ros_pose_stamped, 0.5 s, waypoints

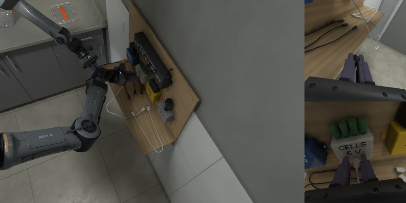R 657 75 135, 89 0 -46, 0 -100 0, 27. L 509 223 56, 37 -80 -47, -91 -42 0, 11. Base. Camera 341 -545 1055, 31 41 -86, 89 -45 10
right_pose: {position: {x: 0.6573, y: 0.0748, z: 0.1347}, orientation: {x: -0.856, y: 0.000, z: -0.517, w: 0.001}}
right_gripper: {position: 0.0269}
left_pose: {position: {x: 0.5085, y: 0.2230, z: 0.0564}, orientation: {x: 0.723, y: -0.461, z: 0.434, w: 0.277}}
left_gripper: {position: 0.0106}
base: {forward: 0.0000, left: 0.0000, turn_left: 0.000}

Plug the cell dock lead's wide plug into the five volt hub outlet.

right_pose: {position: {x: 0.6157, y: 0.0677, z: 0.1693}, orientation: {x: -0.856, y: -0.002, z: -0.517, w: 0.003}}
left_pose: {position: {x: 0.5084, y: 0.2231, z: 0.0565}, orientation: {x: 0.723, y: -0.461, z: 0.434, w: 0.277}}
left_gripper: {position: 0.0000}
base: {forward: 0.0001, left: 0.0000, turn_left: 0.000}
